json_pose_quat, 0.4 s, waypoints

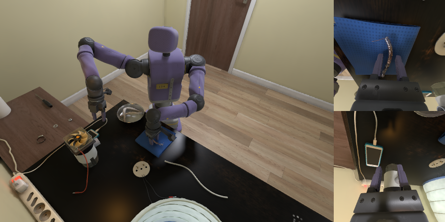R 271 -350 123, 24 -8 -97, 32 95 0, 35. L 369 -101 32, 0 0 -100, 67 -75 0, 28. Camera 870 -138 758, -68 13 -72, 15 99 3
{"right": {"position": [0.271, -0.350, 0.123], "rotation": [0.128, 0.159, 0.979, -0.022], "gripper": 0.035}, "left": {"position": [0.369, -0.101, 0.032], "rotation": [0.000, 0.935, 0.356, -0.001], "gripper": 0.028}}

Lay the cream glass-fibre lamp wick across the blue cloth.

{"left": {"position": [0.373, -0.098, 0.071], "rotation": [0.002, 0.935, 0.356, 0.005], "gripper": 0.031}}
